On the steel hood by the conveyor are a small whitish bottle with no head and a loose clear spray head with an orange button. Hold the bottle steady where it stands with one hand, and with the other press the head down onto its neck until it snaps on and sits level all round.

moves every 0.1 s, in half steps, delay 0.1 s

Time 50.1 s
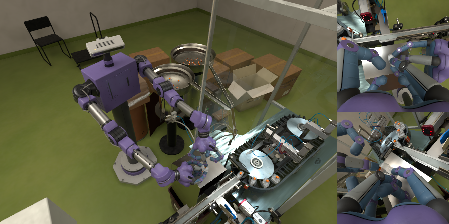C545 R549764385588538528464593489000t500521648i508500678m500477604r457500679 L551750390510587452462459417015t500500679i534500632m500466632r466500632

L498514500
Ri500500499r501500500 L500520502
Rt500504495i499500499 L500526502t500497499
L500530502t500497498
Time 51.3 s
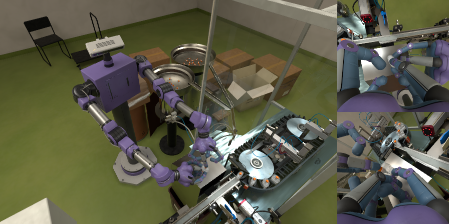C545 R549763385588538528464593489000t500522648i508500678m500477604r458500679 L551750389511586450462457418014t500500678i534500632m500466632r466500632

hold
L498550504t500503502
Rt500505494 L499554506
L497560508
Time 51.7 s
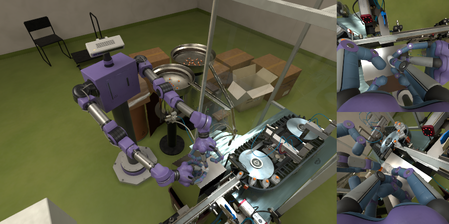C545 R549763385588538528464593488000t500521648i508500678m500477604r458500679 L551750389511586450462457418014t500499678i534500632m500466632r466500632

L497562506
L497564506
Ri498499499
Rt500504495i498499499
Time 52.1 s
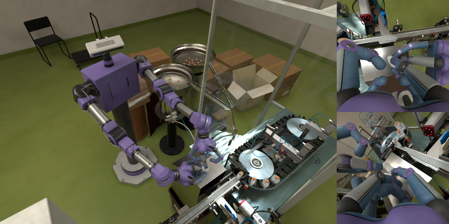C545 R549763385588538528464593488000t500522647i507499678m500477604r458500679 L551751389511586450462457418018t500503680i534500632m500466632r466500632

Lt500499499
Lt500498499
Ri498499499
Rt500505494 Lt500497499
Lt500497498
Ri499499499 Lt500496498
hold
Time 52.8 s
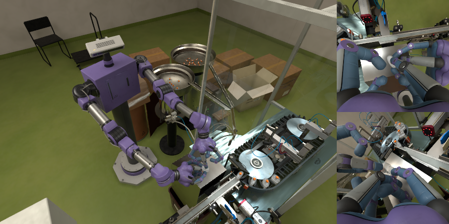C545 R549763385588538528464593488000t500521649i506498677m500476603r458500679 L551751389511586450462457418017t500502680i534500632m500466632r466500632

L497550506t500496498
Rt500504495 L496544504
L496536502t500496498
L496528504
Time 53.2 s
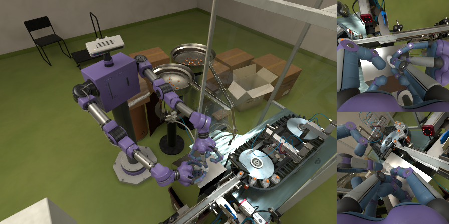C545 R549763385588538528464593488000t500522648i506498676m500477604r458500679 L551751389511586450462457418015t500500679i534500632m500466632r466500632

L498522504
Rt500505494 L498514504
L498512504
hold
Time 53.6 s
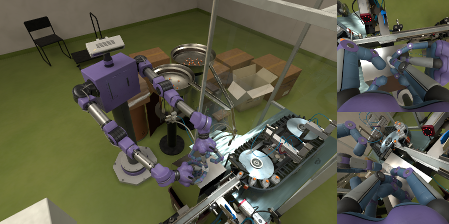C545 R549763385588538528464593489000t500521648i506497676m500477603r458500679 L551751389511587452462459417014t500499678i534500632m500466632r466500632

hold
L498508502
Rt500504495 L500504502500500500500
L500500502498500500500t500499499
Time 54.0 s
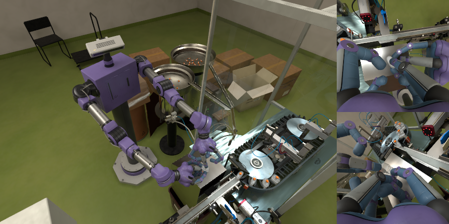C545 R549764385588538528464593489000t500522647i506497676m500477604r458500679 L551751389511587452462459417014t500499678i534500632m500466632r466500632

Rr499500500 L500496504
L500494502498500500500
Rt500505494r500500499 L500488500496500498500t500501500
L500486502t500502501
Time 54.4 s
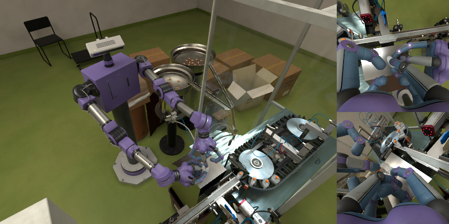C545 R549764385588538528464593489000t500522648i506497676m500477604r457500679 L551750389511586450462457418013t500498677i534500632m500466632r466500632

Rm500500502 L498484502498500500500
Rr500500501 L498478502498500500500
L498478504496500500500
L499480506496500498500
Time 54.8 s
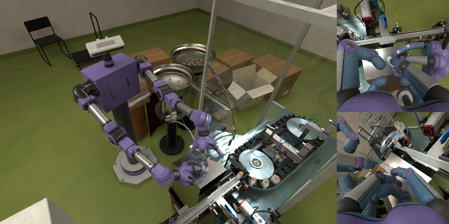C545 R549764385588538528464593489000t500522648i506497676m500477603r457500679 L551746390511585448462456419015t500500678i534500632m500466632r466500632

Rt500504495 L501482506
L498490502498500500500
L500496500
hold
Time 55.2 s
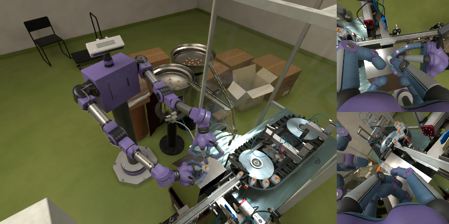C545 R549764385588538528464593489000t500522647i506497676m500477604r458500679 L551743390512584447462454420015t500500678i534500632m500466632r466500632

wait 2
Rt500505494i502502500r498500499
hold
Rr498500499
Ri502501501r497500500
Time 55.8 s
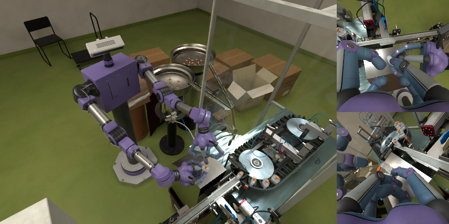C545 R549764385588538528464593489000t500522648i507499676m500477603r456500678 L551743390512584447462454420015t500500678i534500632m500466632r466500632

Rt500504495i502501500r496500500
Ri502501500
Ri502500500r496500500
Ri502500500r496500500
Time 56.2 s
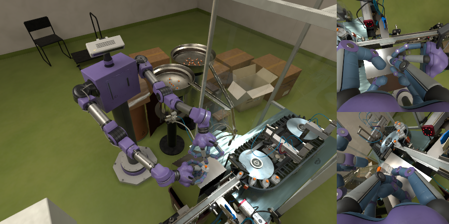C545 R549764385588538528464593489000t500522648i509500676m500477603r452500678 L551743390512584447462454420015t500500678i534500632m500466632r466500632

Ri502500501r496500501
Rt500505494i502500500r496500500
Ri502500500m500500502r496500500
Ri502500500r496500500
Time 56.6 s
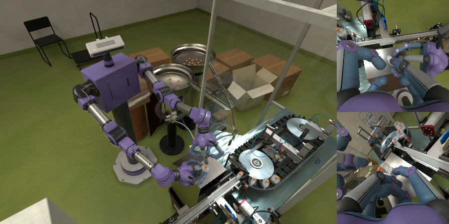C545 R549764385588538528464593489000t500522648i511500677m500477603r448500679 L551743390512584447462454420015t500500678i534500632m500466632r466500632

Rt500505494i502500500r496500500
R498498500t500504495i502500500r496500500
R494494499i502500500r496500500
R486490497i502500500r497500500
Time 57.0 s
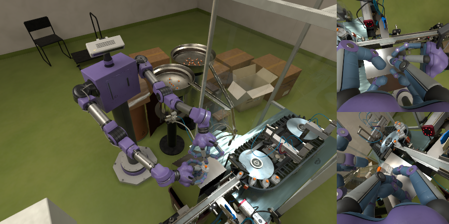C545 R549763385588538528464593489000t500522648i513500676m500478603r443500679 L551743390512584447462454420015t500500678i534500632m500466632r466500632

R478484496i502500500r498500500
R473480494i502500500
R471478492i502500500
R473478488t500505494i503500500
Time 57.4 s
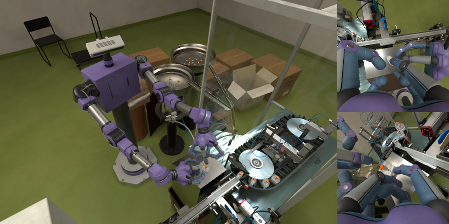C545 R544760384588538528464592489000t500522648i515500676m500477603r441500679 L551743390512584446462454420015t500500678i534500632m500466632r466500632

R477482488i503500501m500500502
R485486491i504500501
Rt500504495i504500501
Rt500503496i504500501
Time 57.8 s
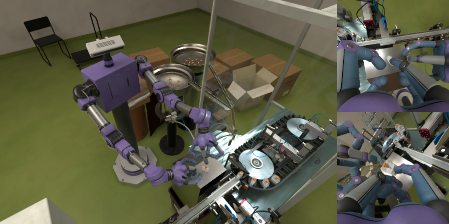C545 R540756382588538528464593489000t500522647i519500677m500478603r441500679 L551743390512584446462454420015t500500678i534500632m500466632r466500632

Ri504500502
Rt500504495i504500501
R500500502 L500498500
R497508508499500506500 L498492500
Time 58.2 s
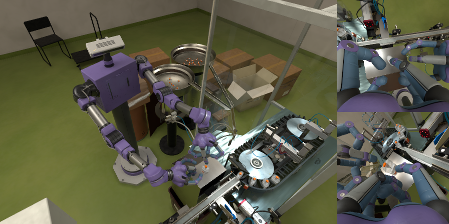C545 R540756382588538528464593489000t500522648i524500679m500478603r441500679 L551743390512584447462454420015t500500678i534500632m500466632r466500632

R496518518495502514500t500505494 L496482502
R501528530492504523500 L495470506496500498500
R505534538490504529500t500505494 L491460513494500499500
R509530539492504529500t500503496m500499501 L486452519494500499500
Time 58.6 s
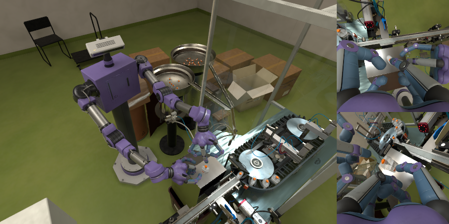C545 R539761386583549525453587486000t500523647i525500679m500478603r441500679 L550738391512583445461453421015t500500678i534500632m500466632r466500632

R511526535494506525500 L478444524494500499500
R510516527495504514500 L472446530494500499500
R508508519t500504495 L469448535494500499500
R507504513 L467452537494500501500
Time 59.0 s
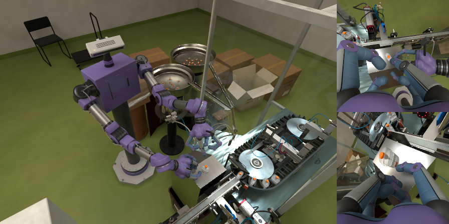C545 R541766393576561520441579484000t500522648i525500679m500478603r441500679 L546726397514579441461449423015t500500678i534500632m500466632r466500632

R507502509 L467458539496502500500
R507500509t500505494 L473468534498502500500
R505500508 L476476526498500500500
R505500508t500505494 L481482518498500500500
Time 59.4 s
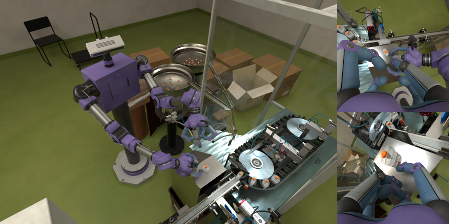C545 R543767395576562521441579484000t500522648i525500679m500478602r441500679 L539718405514577438460447425015t500500678i534500632m500466632r466500632

R504498506t500503495 L489490513
Rt500503496 L495494506
R500500502
R500500502t500504495 L500500500
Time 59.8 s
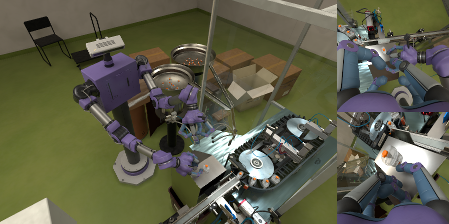C545 R543766396576562521441579484000t500522647i525500679m500478603r441500679 L537716407514576437460446426015t500500678i534500632m500466632r466500632

hold
hold
R491498493t500506492m500498506
R481496484
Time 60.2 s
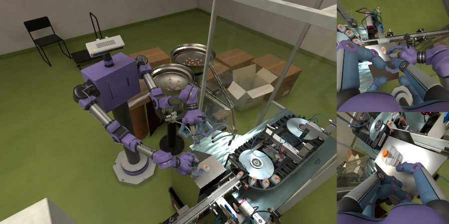C545 R543766396576561521441579484000t500522648i525500679m500477602r441500679 L537716407514577437460446426015t500500678i534500632m500466632r466500632

R466492473500500502500m500498506
R451488462t500506492m500498507
R436480451500500502500t500506491
R425476444t500506492
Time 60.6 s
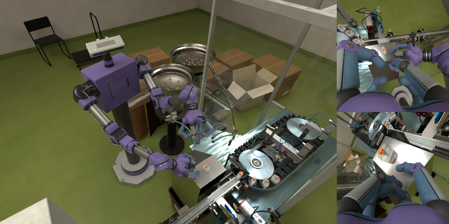C545 R535764390576562520440578484000t500522647i525500679m500476604r441500679 L537716407514577437460446426015t500500678i534500632m500466632r466500632

R421470442500498502500
R421468442t500506493m500499507
R425466446500500502500
R432468454500500502500
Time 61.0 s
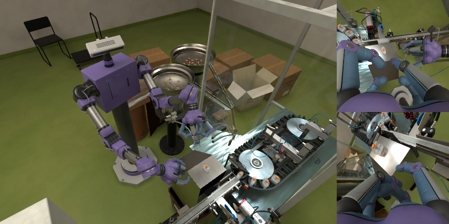C545 R518758378575563520439578484000t500522648i525500679m500476603r441500679 L537716407514577437460446426015t500500678i534500632m500466632r466500632

R447472464m500499508
R460478473500500502500
R472484482t500507491
R483490489
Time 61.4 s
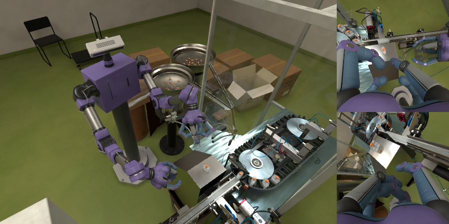C545 R507752371574564520438577484000t500522647i525500679m500476604r441500679 L537716407514577437460446426015t500500678i534500632m500466632r466500632

R492496495
Rt500506492
hold
Rt500506492
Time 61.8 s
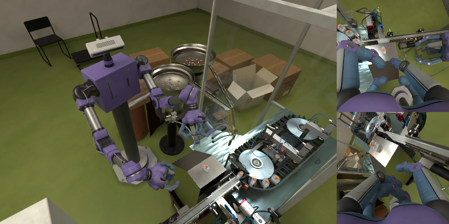C545 R505752370574564520438577484000t500521648i525500679m500475603r441500679 L537716407514577437460446426015t500500678i534500632m500466632r466500632

hold
Rt500472521i511500500m500538565r520500500
Rt500438531i521500500m500570574r511500500
Rt500426526i527500500m500578563r496500499
Rt500438510i530500501m500575528r476500500
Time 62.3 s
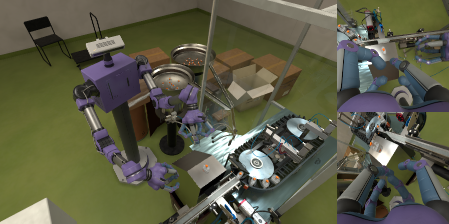C545 R505752370574564520438577484044t500465677i543500678m500528673r450500679 L537716407514577437460446426015t500500678i534500632m500466632r466500632

Rt500450502i534500501m500554506r466500500
Rt500467500i540500500m500536502r465500499
Rt500463499i545500499m500537500r463500499
Rt500472499i529500500m500531500r476500501
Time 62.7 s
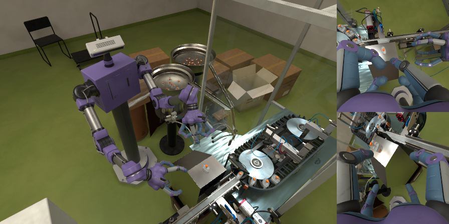C545 R505752370574564520438577484158t500408680i590500680m500586680r408500679 L537716407514577437460446426015t500500678i534500632m500466632r466500632

Rm500522499r488500501
Rt500495499i509500499m500511498r493500499
Ri506500499r495500499 Lt500513506i503500511m500497511r497500511
Rt500499500 Lt500548513i521500535m500479535r479500535
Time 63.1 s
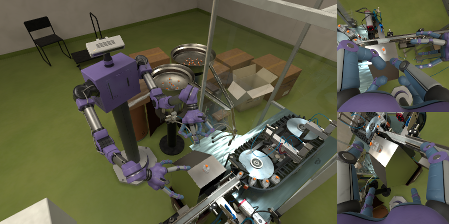C545 R505752370574564520438577484195t500391679i609500679m500609679r392500679 L537716407514577437460446426018t500503680i535500634m500465635r465500634

Rt500499500m500501500 Lt500576509i552500546m500448545r447500546
Lt500584496i565500532m500435532r435500532
Lt500563488i548500512m500452512r452500512
hold
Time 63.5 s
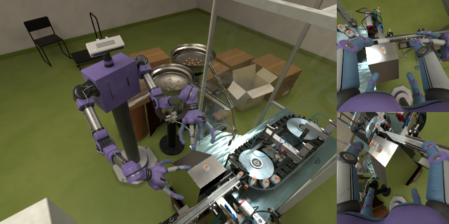C545 R505752370574564520438577484195t500390679i609500679m500610679r390500679 L537716407514577437460446426175t500597684i598500680m500402680r402500680

Li512500499m500488499r488500499
Lt500504498m500493499r493500499
Lt500501499
hold
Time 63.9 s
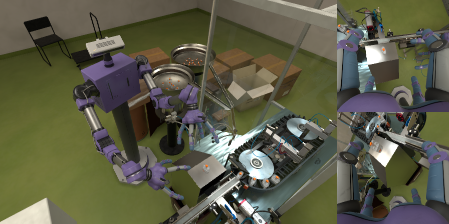C545 R505752370574564520438577484195t500390679i609500679m500610679r390500679 L537716407514577437460446426195t500610679i610500679m500391679r391500679

hold
hold
hold
hold
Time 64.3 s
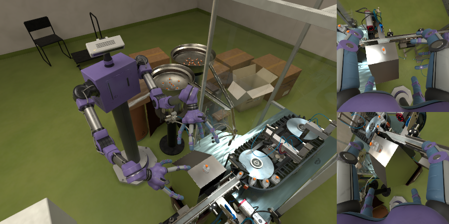C545 R505752370574564520438577484195t500390679i609500679m500610679r390500679 L537716407514577437460446426195t500610679i610500679m500391679r390500679

hold
hold
hold
hold
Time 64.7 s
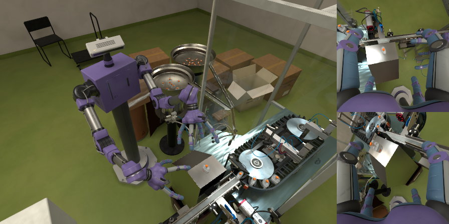C545 R505752370574564520438577484195t500390679i609500679m500610679r390500679 L537716407514577437460446426195t500610679i610500679m500391679r390500679

done
